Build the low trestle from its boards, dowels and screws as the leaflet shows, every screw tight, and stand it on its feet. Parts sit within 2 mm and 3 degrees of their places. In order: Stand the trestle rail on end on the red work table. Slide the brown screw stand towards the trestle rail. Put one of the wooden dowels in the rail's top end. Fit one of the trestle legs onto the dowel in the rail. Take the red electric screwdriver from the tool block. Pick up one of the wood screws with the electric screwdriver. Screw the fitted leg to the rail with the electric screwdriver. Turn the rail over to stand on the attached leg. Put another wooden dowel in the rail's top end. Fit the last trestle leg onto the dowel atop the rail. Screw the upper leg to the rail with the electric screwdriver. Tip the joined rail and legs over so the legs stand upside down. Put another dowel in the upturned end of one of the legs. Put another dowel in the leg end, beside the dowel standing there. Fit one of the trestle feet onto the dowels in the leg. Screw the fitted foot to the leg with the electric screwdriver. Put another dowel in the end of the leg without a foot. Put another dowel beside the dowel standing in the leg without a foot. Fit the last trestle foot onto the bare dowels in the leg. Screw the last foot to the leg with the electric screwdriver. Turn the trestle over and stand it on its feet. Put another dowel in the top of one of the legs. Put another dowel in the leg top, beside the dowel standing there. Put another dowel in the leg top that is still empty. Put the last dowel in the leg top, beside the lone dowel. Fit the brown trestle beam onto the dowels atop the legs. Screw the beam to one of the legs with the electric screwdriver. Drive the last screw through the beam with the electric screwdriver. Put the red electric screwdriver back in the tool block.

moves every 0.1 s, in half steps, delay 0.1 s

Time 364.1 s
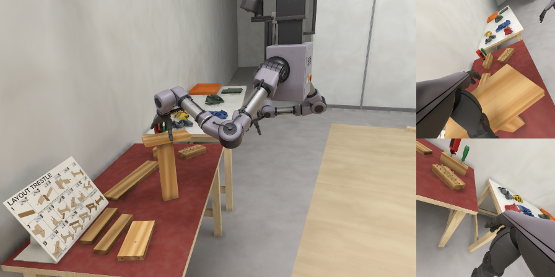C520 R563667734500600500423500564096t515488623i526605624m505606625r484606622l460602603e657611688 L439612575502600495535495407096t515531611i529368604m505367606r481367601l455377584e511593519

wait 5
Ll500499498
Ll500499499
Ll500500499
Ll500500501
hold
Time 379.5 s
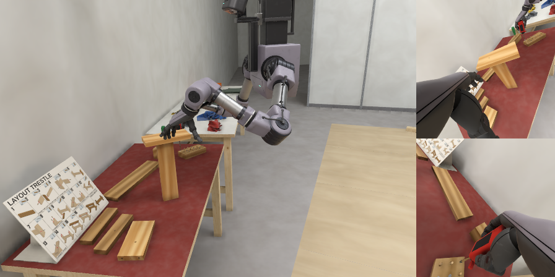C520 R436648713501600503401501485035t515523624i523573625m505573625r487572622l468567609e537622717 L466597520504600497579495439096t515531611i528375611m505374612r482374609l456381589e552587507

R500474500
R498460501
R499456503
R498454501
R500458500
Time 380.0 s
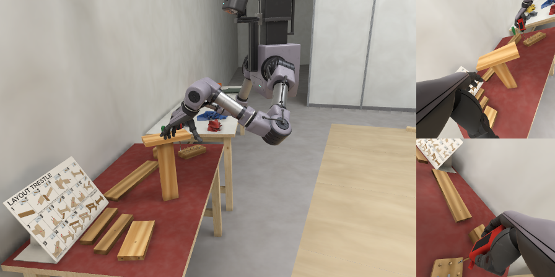C520 R436642713501600503401501485035t515523624i523573625m505573625r487572622l468567609e535621718 L466597520504600497579495439096t515531611i528375611m505374612r482374609l456381589e552587507

R500466500
R500478500
R498488501
hold
hold
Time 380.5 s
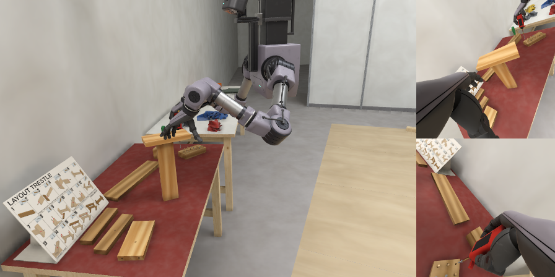C520 R436635713501600503401501485035t515523624i523573625m505573625r487572622l468567609e533619720 L466597520504600497579495439096t515531611i528375611m505374612r482374609l456381589e552587507

R500498500
hold
Lt500499502i500503503m500501501
Lt500494506i499509508m500506505r500503502l500501501
Lt500488509i499512510m500512509r501508507l501505505
Lt500484509i499513508m500513509r501514510l502508507
Lt500487506i499512506m500514508r501511508l502510509
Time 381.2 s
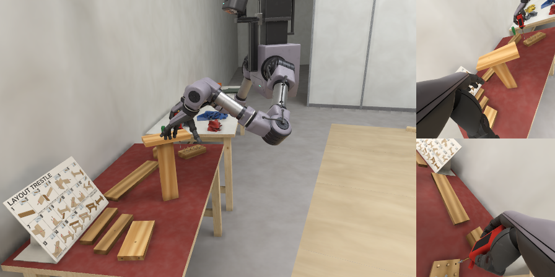C520 R436635713501600503401501485035t515523624i523573625m505573625r487572622l468567609e533619720 L466597520504600497579495439096t515525617i527382618m505380617r482377612l457383591e552587507

Lr501510506l503512509
Lr501507503
hold
hold
hold
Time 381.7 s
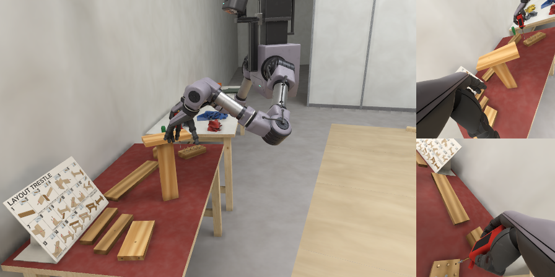C520 R436635713501600503401501485035t515523624i523573625m505573625r487572622l468567609e533619720 L466597520504600497579495439096t515512623i526394624m505394625r484393621l460397603e552587507

hold
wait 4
B498501500
B489506503
B475512507
B462518511
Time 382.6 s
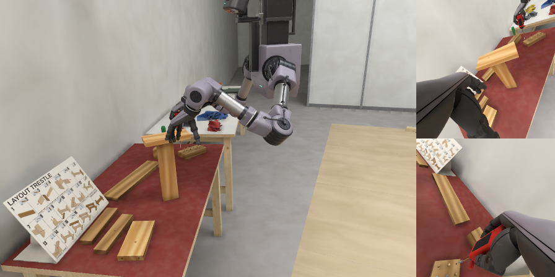C520 R438634712501600503401501484035t515523624i523573625m505573625r487572622l468567609e534619719 L469597519504600497579495440096t515512623i526394624m505394625r484393621l460398603e554587507

B451523513
B447526514
B448525514
B455522512
B466516509
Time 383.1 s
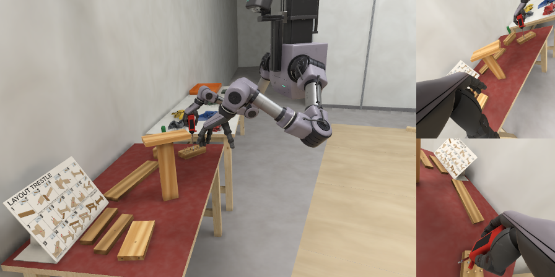C520 R462635696501600503402502480035t515523624i523573625m505573625r487572622l468567609e556619709 L502597505504600497582495443096t515512623i526394624m505394625r484393621l460398603e585587498

B480510506
hold
hold
hold
hold
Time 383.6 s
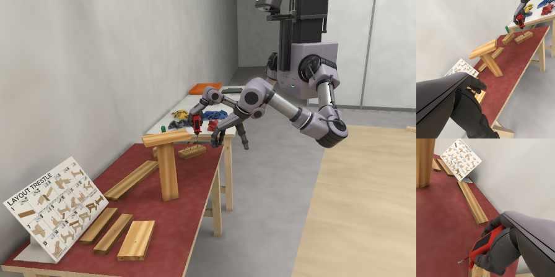C520 R468634692500600503402501478035t515523624i523573625m505573625r487572622l468567609e564619705 L510597502504600497583495445096t515512623i526394624m505394625r484393621l460398603e598587494

hold
hold
hold
hold
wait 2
R491484486500496500500 L491506510506496500500
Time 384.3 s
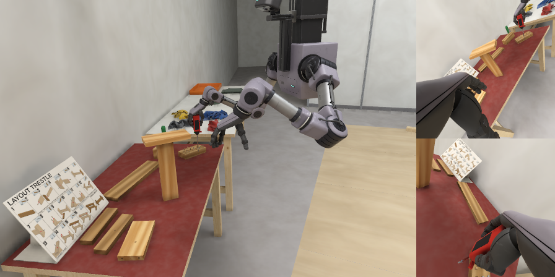C520 R468635692501600503402501478035t515523624i523573625m505573625r487572622l468567609e564619705 L510597502504600497583495445096t515512623i526394624m505394625r484393621l460398603e597587494

R480470469501492502500 L480514522515492499500
R467452450501486502500 L468522535523488500500
R462440435499482503500 L461528546530484500500
R457430428499480503500 L459532551532482499500
R455430427501480504500 L457534552533482499500
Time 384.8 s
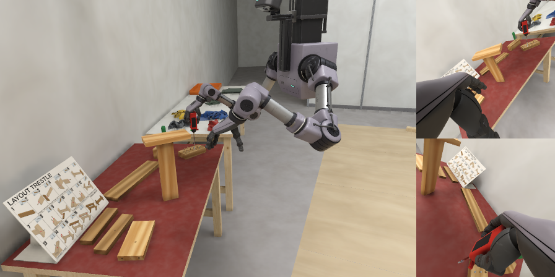C520 R462626683499600503405500470035t515523624i523573625m505573625r487572622l468567609e555618695 L505601509504599512587502451096t515512623i526394624m505394625r484393621l460398603e593593499

R456430424501480504500i498473491r500494499 L457534552534482500500
R458432426501482502500 L457532552534482500500
R459430428501480502500 L458534554534482500500
R459430428499480503500 L458536554533482499500
R461430427499480504500 L459536553533482499500
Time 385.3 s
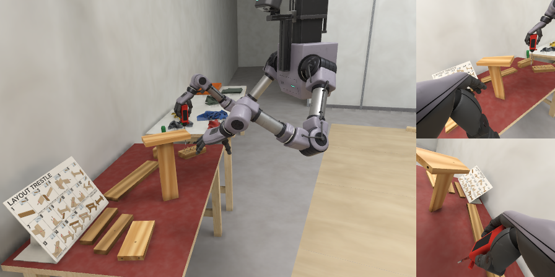C520 R451609663496600503412498453035t515523624i523573625m505573625r487572622l468567609e537609674 L494610523501591542594514468096t515512623i526394624m505394625r484393621l460398603e588603510

R462428424501480504500 L459536553534482500500
R461426422501480504500 L458536554534482500500
R465428426501480502500 L457534552532482501500
R467428425501480502500 L458536554533480499500
R471426425501480502500 L459536553533480499500
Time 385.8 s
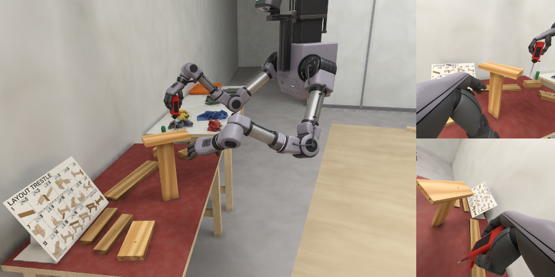C520 R441591644494600503421497438035t515523624i523573625m505573625r487572622l468567609e524593658 L482618538493574567597520489096t515512623i526394624m505394625r484393621l460398603e584612523

R475424426501480502500 L460536555534482500500
R481422424503480501500 L460536555532482501500
R487422424503478501500 L460536555532482499500
R494422424503478501500 L458538555533482499500
R500424423502478499500 L458538555533482499500
